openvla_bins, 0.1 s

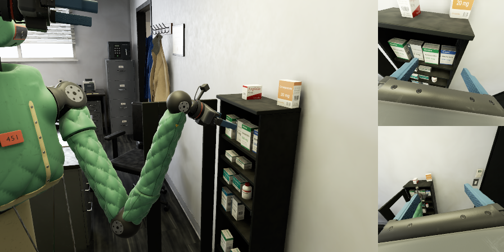R -210 -232 591, 91 0 41, 41 11 -91, 110. L 137 -21 1076, 82 27 51, 39 39 -83, 107. Camera 1591, 1 -96 -28

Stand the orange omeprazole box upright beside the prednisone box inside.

128 128 128 128 128 128 255 140 114 123 124 127 128 252
